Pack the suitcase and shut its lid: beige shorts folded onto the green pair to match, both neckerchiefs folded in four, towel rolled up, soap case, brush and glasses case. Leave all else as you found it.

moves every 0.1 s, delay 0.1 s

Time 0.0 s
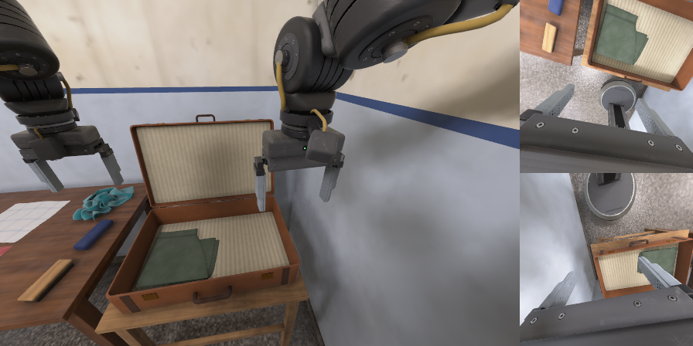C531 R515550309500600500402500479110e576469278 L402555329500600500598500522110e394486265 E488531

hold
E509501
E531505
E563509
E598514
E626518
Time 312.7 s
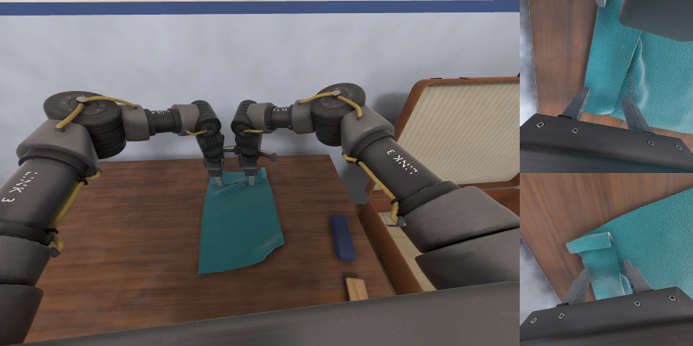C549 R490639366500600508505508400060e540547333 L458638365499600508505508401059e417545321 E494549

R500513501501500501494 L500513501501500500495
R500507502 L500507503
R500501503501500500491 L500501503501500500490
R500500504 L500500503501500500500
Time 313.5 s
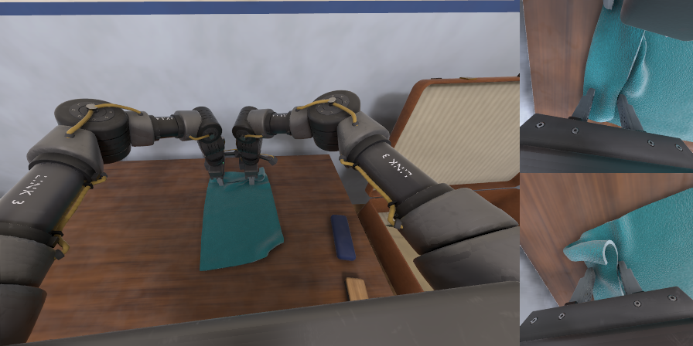C549 R490643368500599511505511401038e540550333 L458643367500599510505510401038e418549321 E494549

R500501503501500500496 L500501503502500500496
R500501503502500500500 L500501503
R500501503502500500496 L500501503501500500495
R500501503 L500501503502500500500
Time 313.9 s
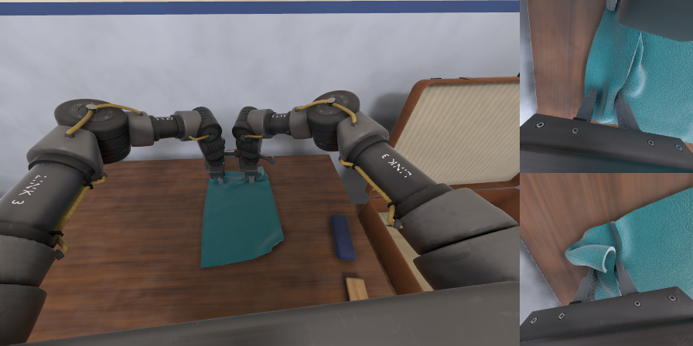C549 R490643369500599513505513401030e540550333 L458643368500599512505512401029e418549321 E494549

R500501502501500500500
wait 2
L500501501
hold
Le498508500
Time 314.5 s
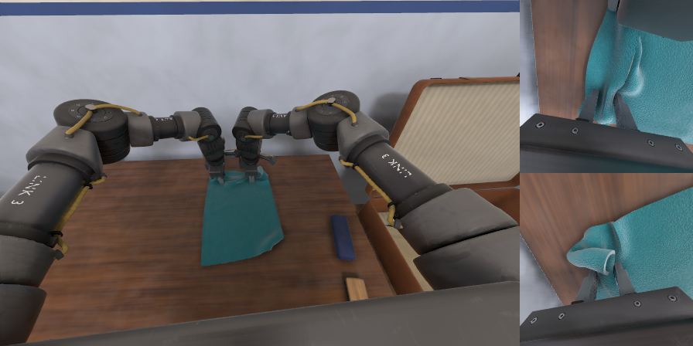C549 R490643370499599514505514401030e540550333 L458643368499599514505514401029e418549321 E494549

Le497512500
R500501501498500500500 L499501501497500500500
R500500501494500500500 L499500501494500500500
R500500501492500500500 L500500501492500500500
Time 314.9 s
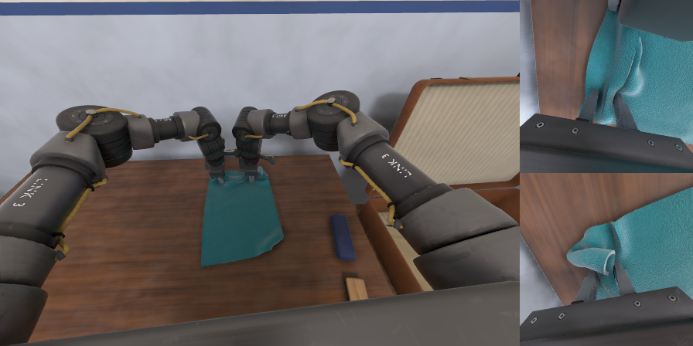C549 R490643370500599513505513401030e539550333 L458643368500599513505513401029e418552321 E494549

R500500501491500500500 L500500500492500500500
R500500501 L500500501494500500500
R500499503 L500500503
R500500505 L500500506
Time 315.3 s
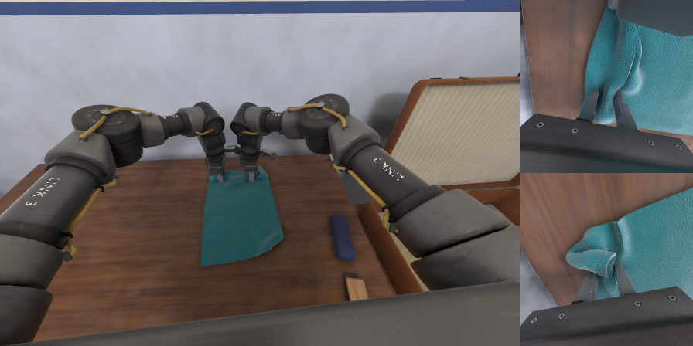C549 R490643370500600502505502400030e534552331 L458642369500600502505502400029e424552321 E494549

R500500508 L500500508
R499501509 L500500510
R499500510 L500500510
R499501509 L499500509
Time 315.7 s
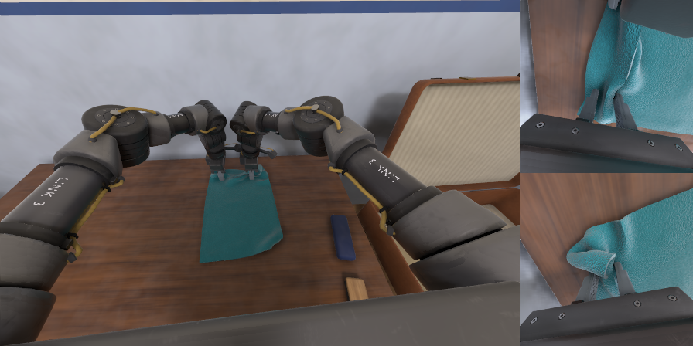C549 R490642373500600502505502400030e532552330 L458642371500600502505502400029e427552322 E494549

R500500509 L500500509
R500500508 L500500508
R500499507 L500501506
L500501503
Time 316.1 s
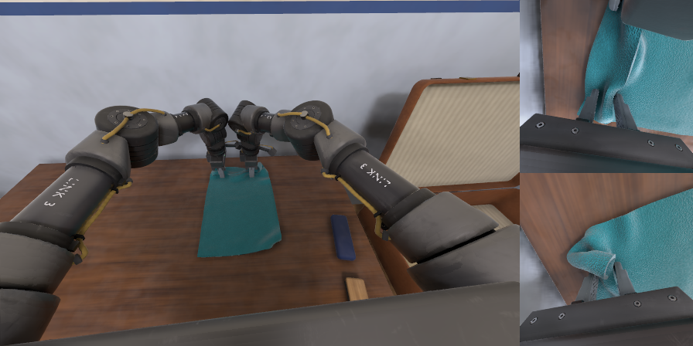C549 R490642376500600502505502400030e527554329 L458642375500600502505502400029e432553322 E494549

hold
hold
R500499501500500500497 L500499501
R500499502500500500504 L499499502500500500494
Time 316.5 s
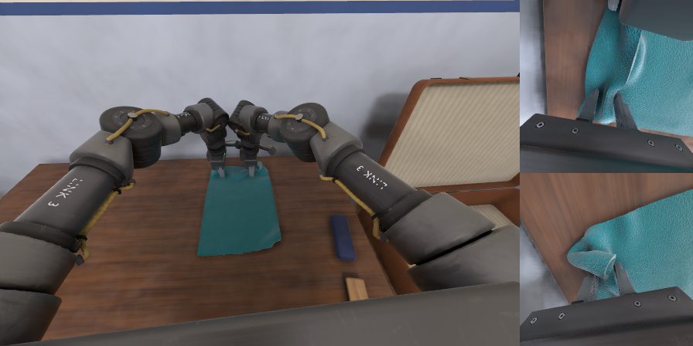C549 R490642377500600502505502400030e526554328 L458642376500600502505502400029e433553322 E494549

R500499502 L499499502
R500499502500500500494 L500499502501500500490
R500499502 L500499502
R500499503501500500494 L500499503501500500495
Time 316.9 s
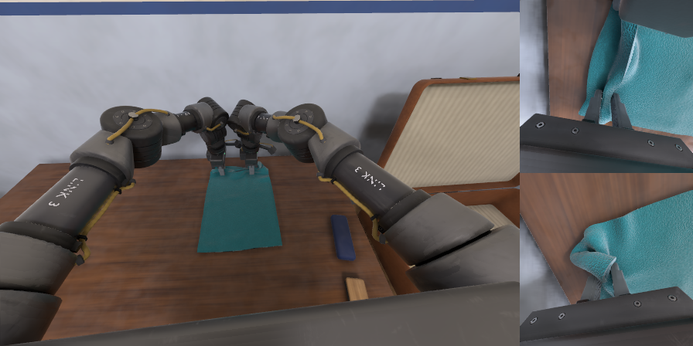C549 R490642378499600502505502400019e524555327 L457642377500600502505502400018e434553322 E494549

R500500502 L500500503501500500500
R500500502501500500492 L501500502501500500494
R500500502 L500500502501500500500
R500500502502501500493 L500500502501500500495
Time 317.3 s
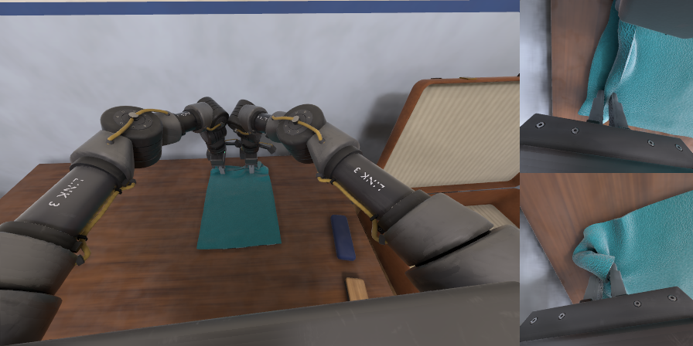C549 R490642379499600503506503400013e524555327 L457642378500600504505504400010e434553322 E494549

R500500502502501500493 L500500502501500500495
L500500501501500500500
L500500501501500500500
hold
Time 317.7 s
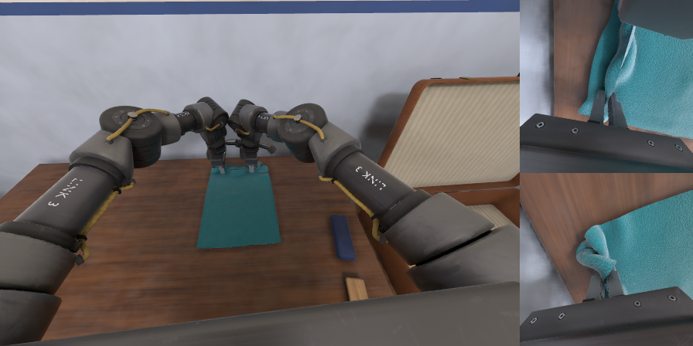C549 R490642380499600505505505400008e525555328 L457642378500600505505505400009e433553322 E494549

hold
R500500501501500500500
hold
hold
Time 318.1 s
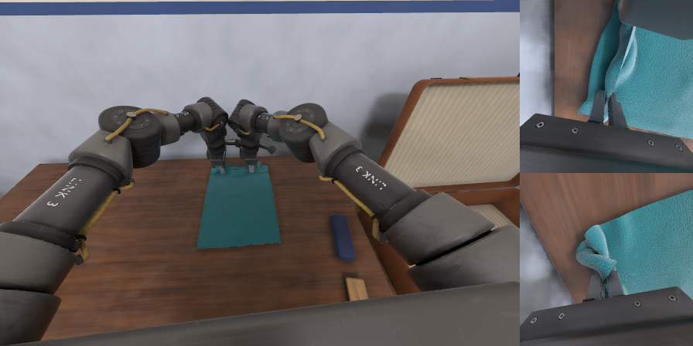C549 R490642380500600506505506400008e525555328 L457642378500600505505505400009e433553322 E494549

hold
R501501499503500500500 L499500500503500501500
R500499500506500500500 L499499500507500501500
R500497500511500500500 L499498500511500501500
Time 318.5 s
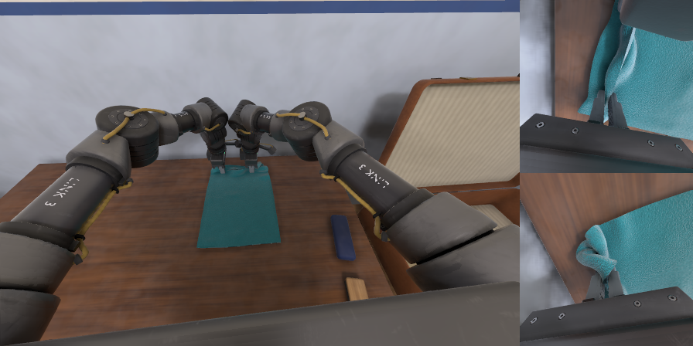C549 R490642380500600508505508400008e527554328 L457642378499600508505508400008e432553322 E494549

R500497500514500500500 L500497500514500500500
R500497500516500501500 L500497499516500500500
R500497500516500501500 L501497499516500500500
R500497499516500501500 L501498499516500500500
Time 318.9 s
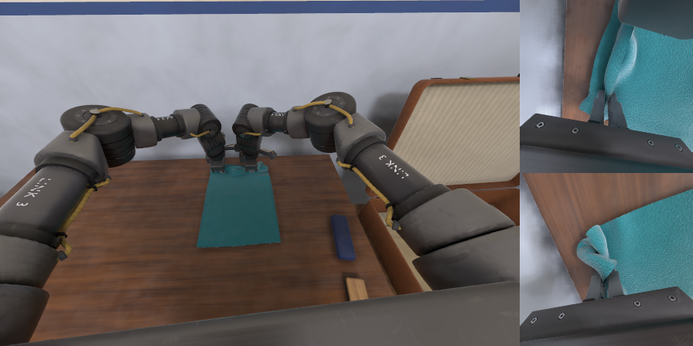C549 R490641380499596527505527404008e538551333 L457641378498596528505528404008e419552321 E494549

R500498499516500501500 L500498499516500500500
R500498499516500501500e507496503 L499498499516500501500
R500498499516500501500 L500498499515500501500
R500498498516500501500 L501498499515500501500
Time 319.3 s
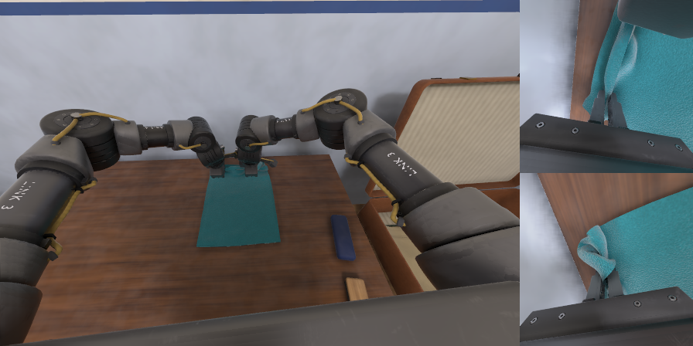C549 R490640379498588548505548412008e543550334 L457640378497588548505548412008e410553319 E494549

R500499498516500501500 L500499498516500501500
R500499498516500501500 L500499498516500500500
R500499498516500500500 L500499498516500500500
R500499498513500500500 L499499498513500501500
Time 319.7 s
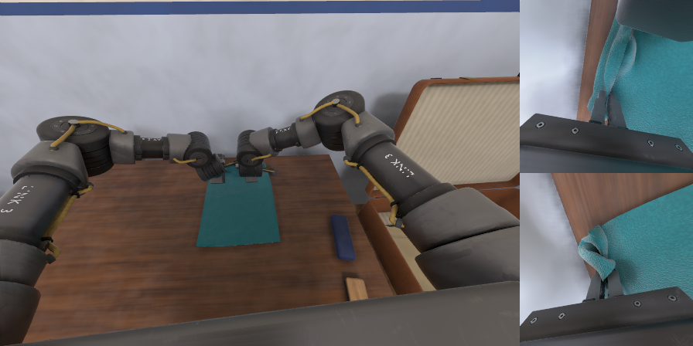C549 R490639379496575566504566425008e543551334 L457639377497575566504566425006e406556318 E494549

R500499499510500500500 L500499498509500501500
L500500499505500500500
R501500499 L501500500
hold
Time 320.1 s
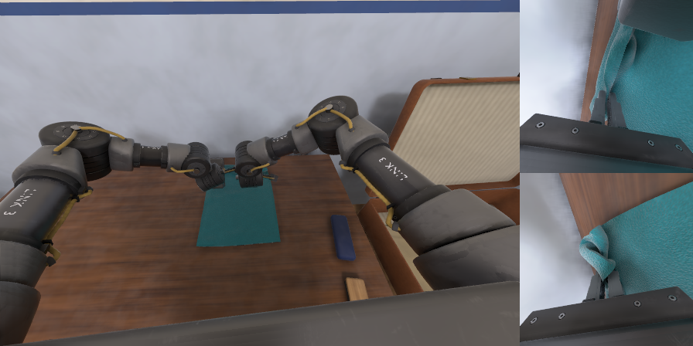C549 R490639378496567574504574433008e541553333 L457639377496567574504574433006e405558317 E494549

hold
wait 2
R500500498497500500505 L500500498497500500504
R500500496493500500510 L500500496493500500511
R500500495491500500500 L500500495491500500500
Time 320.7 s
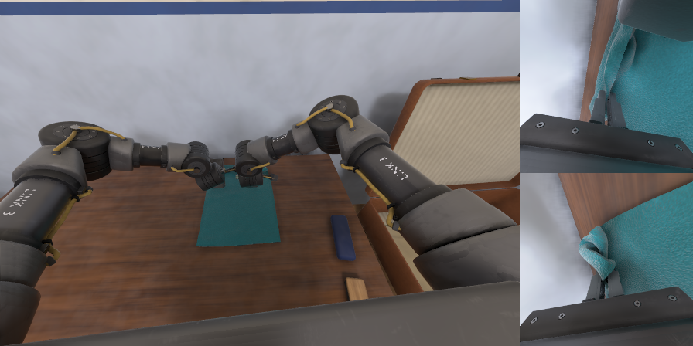C549 R490639378496569572504572431016e542553333 L458639376496569572504572431013e405558317 E494549

R500500494491500500503e503492501 L501500494491500500503e502492503
R501500495491500500500 L501500494491500500500e503491503
R500500495491500499503 L500500495491500500503
R501500495491500499500 L500500495491500500500
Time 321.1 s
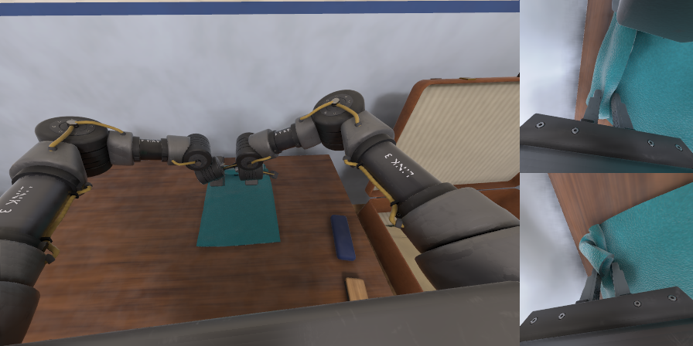C549 R490639376497578563504563422024e543550334 L458639374497578563504563422023e406556317 E494549

R500500494491500500503 L500500495491500499503
R500500494491500500500 L500499494490500499500
R500500493490500500504 L500500493490500500504
R500500492490500500500 L501500492491500500500
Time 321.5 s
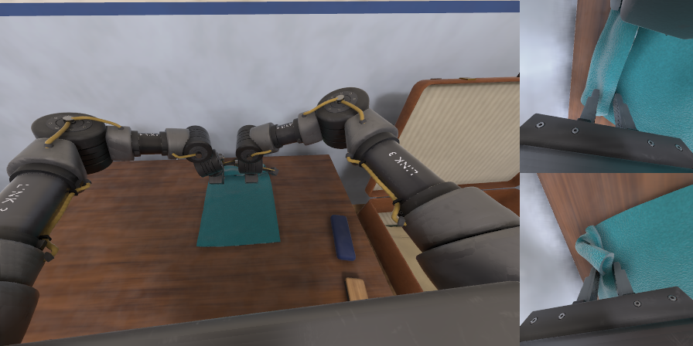C549 R490640373497585552504552415031e544549334 L458639372497585552504552415030e406554318 E494549

R501500491491500499503 L501500491491500500504
R501500490491500499500 L500500490491500499500
R500499489491500500500 L500500489491500499500
L500500492
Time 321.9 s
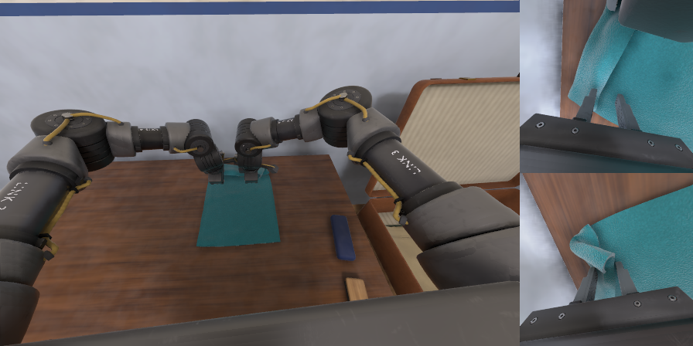C549 R490640370498591541505541409034e545548334 L458640368498591541505541409034e408552318 E494549

R500500497498500500500
hold
hold
hold
R500493499499500500500 L500493499498500500500
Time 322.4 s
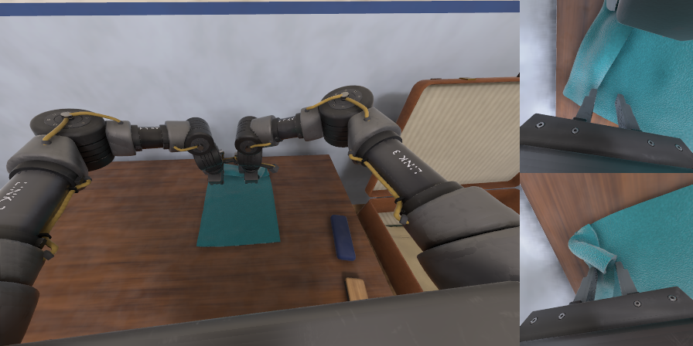C549 R490640368498593538505538407034e545548334 L458640367498593538505538408034e408552318 E494549

R500485498497500500506 L500485498497500500505
R501477495494500500500 L500477495494500500500
R503474490491499499509 L500474489491499500511
R506473483488499499500 L499473481488499500500e501473499
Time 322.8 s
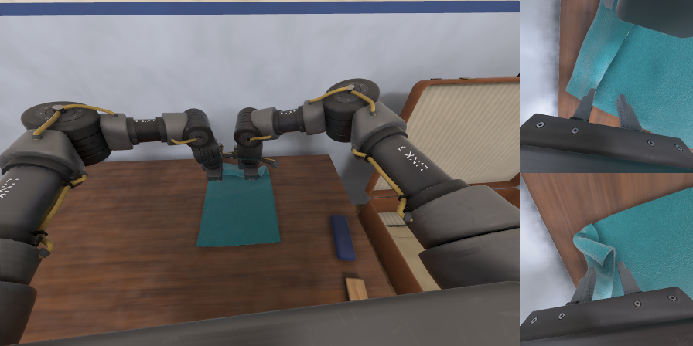C549 R491633367498595532505532405045e546545334 L458633365498595532505532405045e408549318 E494549

R509476478487499499503e509475499 L499476475487499499503e502468498
R510482478489499499500e508473498 L498482475489499499500e501469497
R509487481492499499500e506476497 L498487478491499500500e500474497
R506494488495499500500e503486498 L499494486
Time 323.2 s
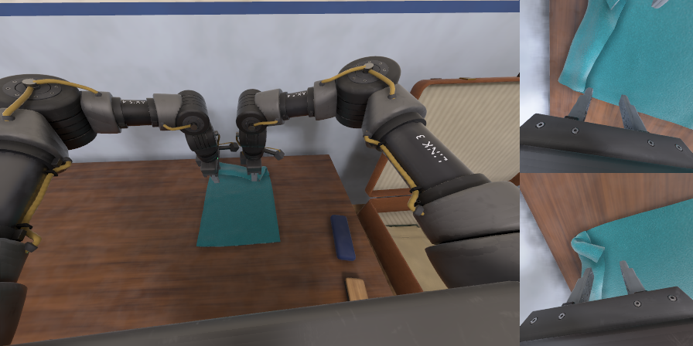C549 R494624359499598517507517402048e549535334 L457624356499598517507517402048e408537318 E494549

Re502494499 L500498495
R501500500499500500500 L500501500499500500500
hold
hold
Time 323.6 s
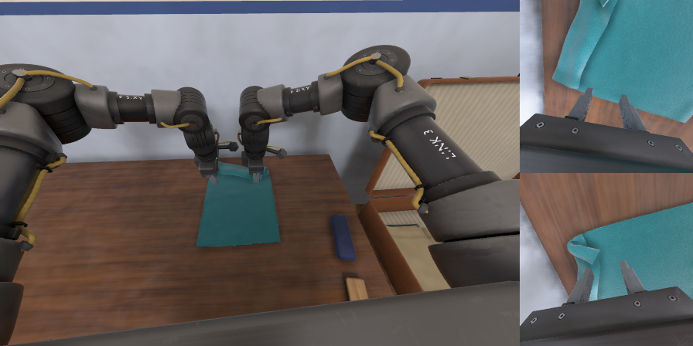C549 R495623357499599514507514401048e550531333 L457623354499599514507514401048e408533317 E494549

B496500500
B484500500
B468500500
B455500500
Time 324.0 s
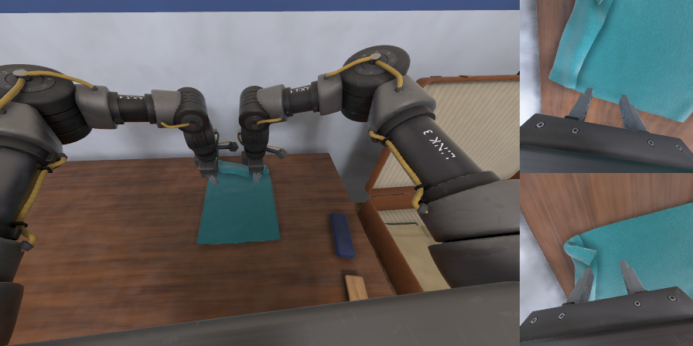C550 R495624356499599513507513401048e550531333 L457624353499599513507513401048e409533317 E494549

B448500500
R500497495 B449500500
B457500500
B470500500
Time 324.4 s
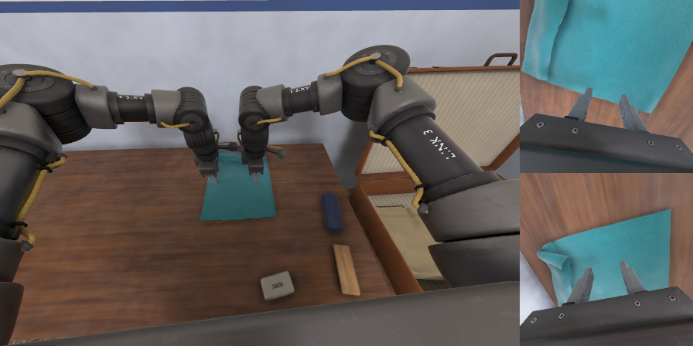C549 R495622358499599515507515401048e550532338 L457622355499599515507515401048e408534322 E494549

hold
hold
L500501502
hold
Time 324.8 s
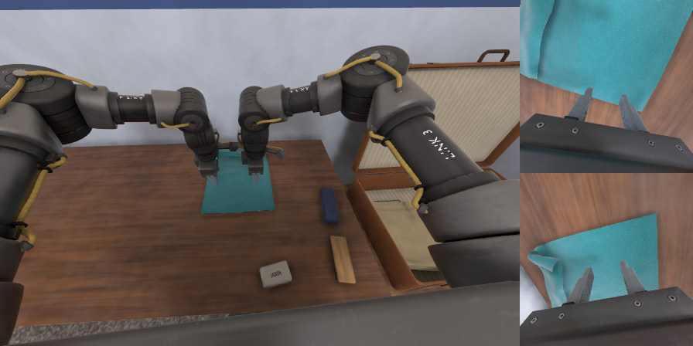C549 R495623357499599514507514401048e550531333 L457623354499599514507514401048e409533317 E494549

hold
hold
hold
hold
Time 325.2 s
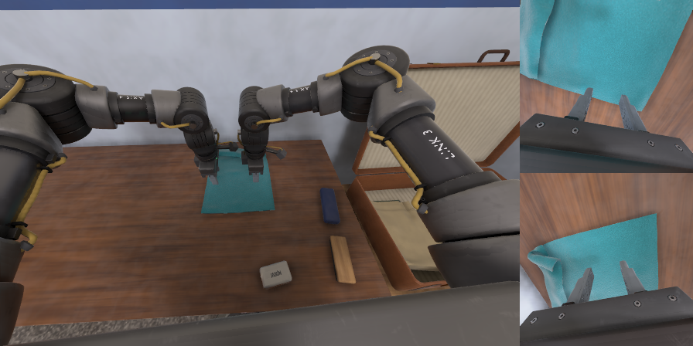C549 R495623357499599514507514401048e550531334 L457623354499599514507514401048e408534318 E494549

R501505495499500500500 L500505495499500500500
R503509488497500500500 L501509488497500500500
R504515481495500500500 L502515481495500500500
R505519478494500500500 L502519478494500499500
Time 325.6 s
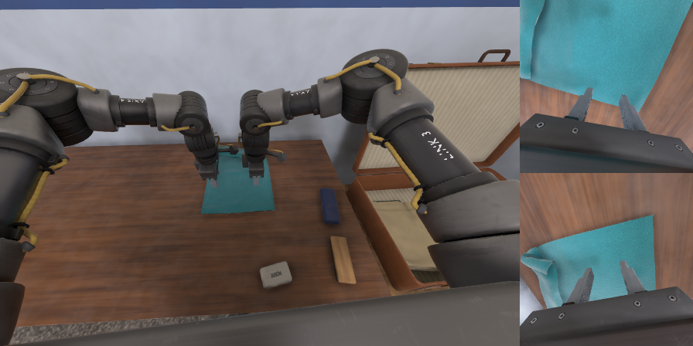C549 R496626354499599512507512401048e551533334 L458626351499599511507511401048e408535317 E494549

R506523475493500499500 L502523474493500499500
R506522475494500499500 L502522475494500500500
R505518478495500500500 L502518479495500500500
R504513484496500500500 L501513484496500500500
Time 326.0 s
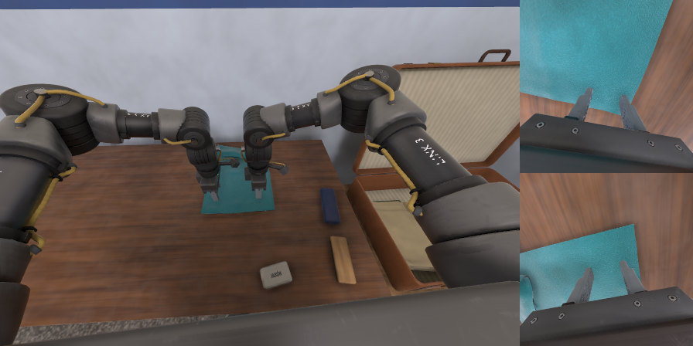C549 R498634344500600503507503400048e553539335 L459634341499600503507503400048e408541318 E494549

R502507492 L501507491
hold
hold
hold
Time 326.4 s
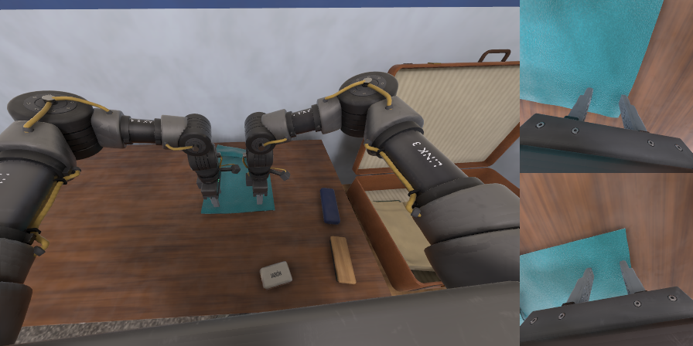C549 R499637341500600500507500400048e554542335 L459637338500600500507500400048e407544318 E494549

L500500500
R500504500 L499504500
R499511500 L498511500
R498516500 L498516500
R498518501 L498518501
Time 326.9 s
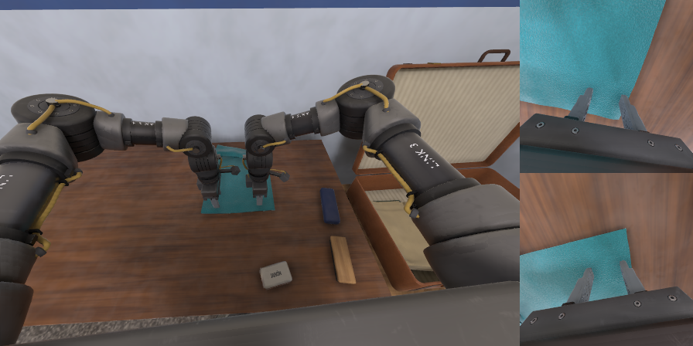C549 R498640341500600500507500400048e553543336 L458640338500600500507500400048e407545318 E494549

R498514501 L499514501
hold
hold
R499503500500500500494 L500504500500500500494
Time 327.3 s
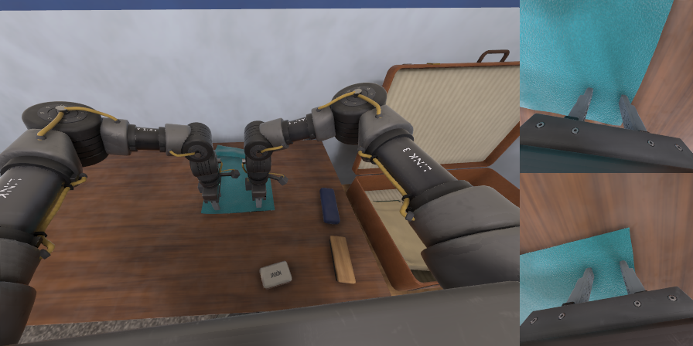C549 R498644342500600500507500400048e552547336 L458644339500600500507500400048e407549319 E494549

hold
hold
hold
hold
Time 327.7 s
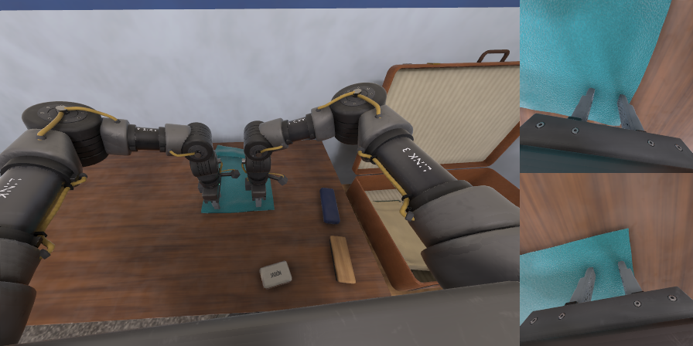C549 R498644342500600500507500400042e551547336 L458644339500600500507500400043e407549319 E494549

hold
R500503501500500500495 L499503500500500500494
hold
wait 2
R500503501500500500494 L499503500500500500495
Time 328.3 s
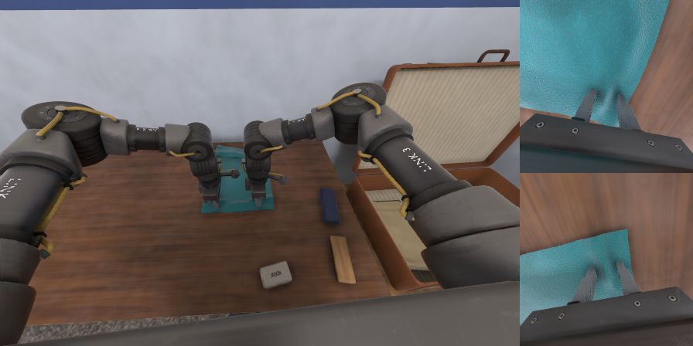C549 R498644342500600500507500400038e551547336 L458643339500600500507500400037e407549319 E494549

hold
hold
hold
R500503501500500500495 L499503501499500500495
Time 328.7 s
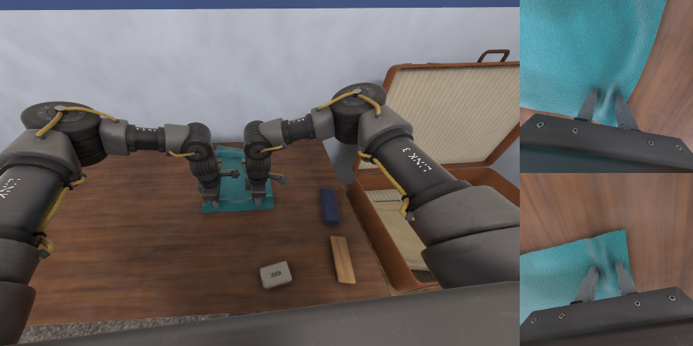C549 R498644342500600500507500400032e551547336 L458643339500600500507500400032e407549319 E494549

hold
hold
hold
R500503501500500500494 L500503500500500500494
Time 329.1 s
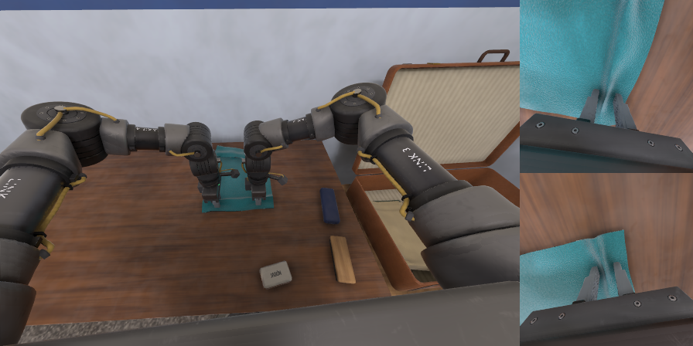C549 R498644342500600500507500400027e551547336 L458643339500600500507500400027e407549319 E494549

hold
hold
hold
R501503500500500500494 L499503500500500500495
hold
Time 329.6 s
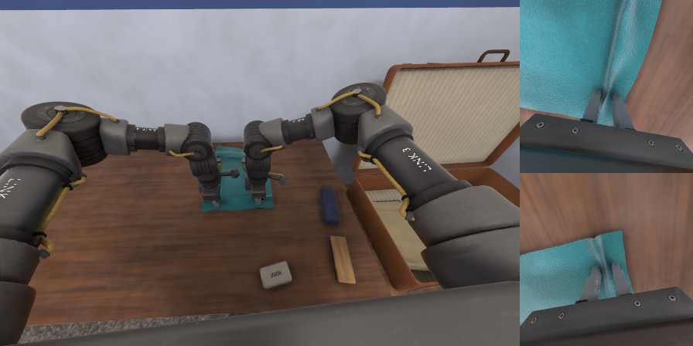C549 R498644342500600500507500400016e551547336 L458643339500600500507500400017e407549319 E494549

hold
hold
R501503501500500500495 L499503500500500501494
hold
hold
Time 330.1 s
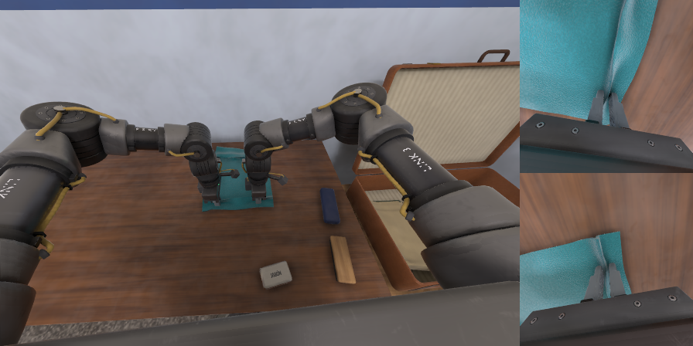C549 R498644342500600500507500400012e552547336 L458643339500600500507500400011e407549318 E494549

hold
R500503501500500500496 L500503500500500500496
hold
hold
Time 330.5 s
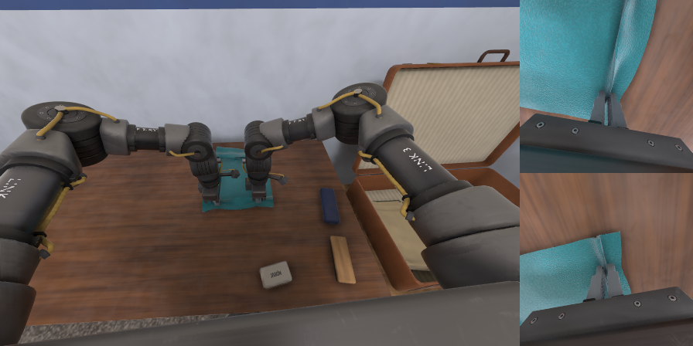C549 R498644342500600500508500400007e552547336 L458643339500600500507500400007e407549319 E494549

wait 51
R500502500
hold
L500502500
hold
hold
hold
R500495499e499493500 L500495499e499493499
R501487498 L500487497e500488499
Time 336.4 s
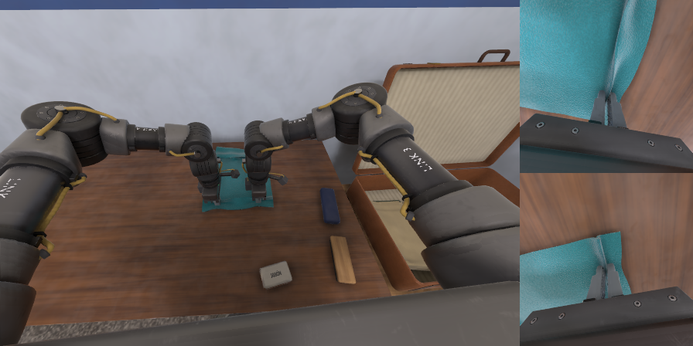C549 R498643341500600500508500400007e552547336 L458643339500600500507500400007e407549318 E494549

R501476495 L500477495e496482498
R501468491 L501469492e496471497
R501466488 L502466489e498464496
R502467487 L502467486e500468496
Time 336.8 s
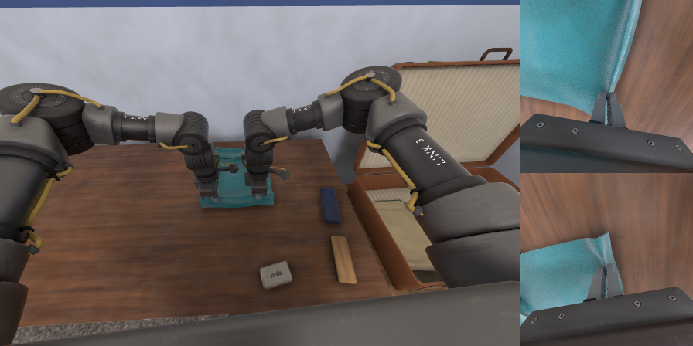C549 R498633339500600500508500400006e553540335 L458633336500600500507500400006e406541317 E494549

R503470485e503469495 L502469483499499500500e497475495
R503471483e502467494 L503470482e496477494
R504471479e503472494 L503471479e500469492
R504471477e506477495 L504472477e502467492
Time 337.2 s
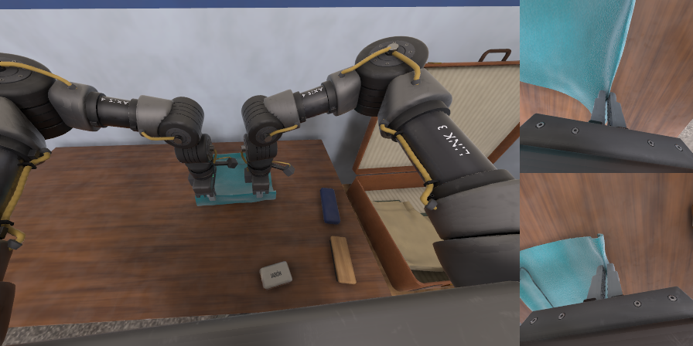C549 R499621332500600500508501400006e555528333 L459621329500600500508500400006e405529315 E494549

R505472476500499500500 L505472475
R505474476 L505473475500499500500
R505475476499499499500 L504475476
R504475476 L504476475
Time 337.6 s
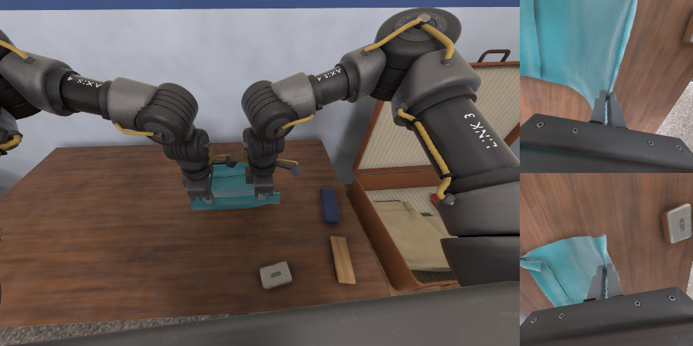C549 R501610323500600501508501400006e557520331 L461610320500600501509501400006e405518312 E494549

R505476475499499500500 L504476474
R505476475 L505476474
R506478474 L505477473499499500500
R505478473 L505478472e505477489
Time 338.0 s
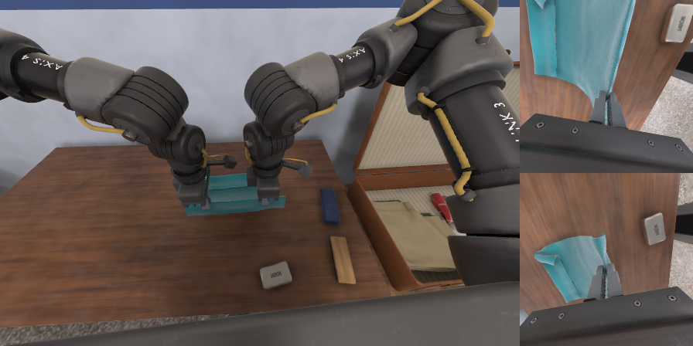C549 R503600313499600500509500400006e559512329 L463600309500600501509501400006e405510309 E494549

R505479472e500478489 L505479471
R505480472500499499500 L505480472
R505484476 L505484476
R504489482 L504489482
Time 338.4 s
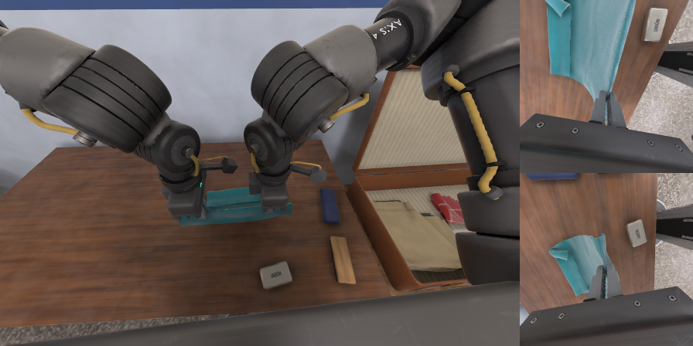C549 R505592302500600501510501401006e559503325 L465592298500600500510500401006e407501304 E494549

R502495491499500500500 L502495490
hold
R500500500
hold
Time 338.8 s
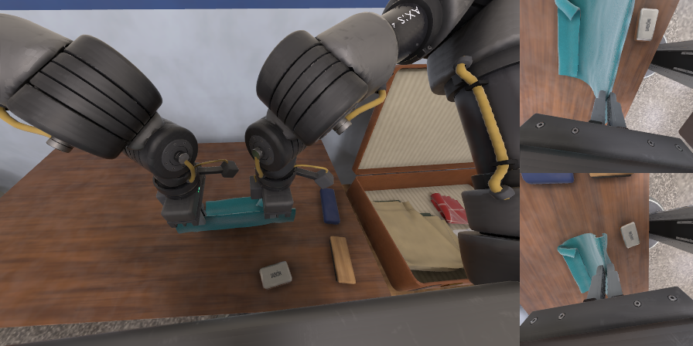C549 R506590299500600500510500401006e559501323 L466590294500600500510500400006e408498303 E494549

hold
hold
hold
hold
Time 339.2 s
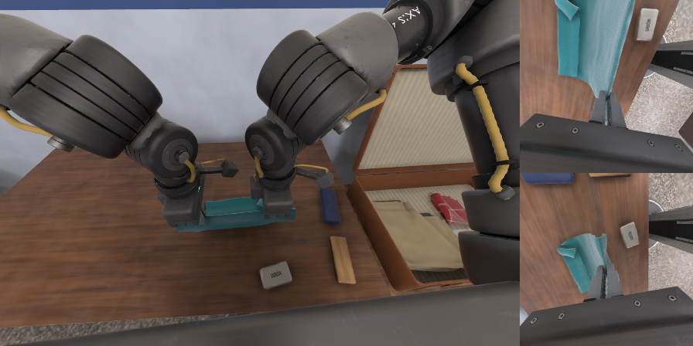C549 R506590299500600500510500401006e560501323 L466590294500600500510500400006e408498303 E494549

R500498500 L500497500
R500493500e501493499 L500493500e501493499
R500487500e500487500 L500487500e501487500
R500482500e500481501 L500482499e502481501
R500478499e500478500 L500478499e501478500
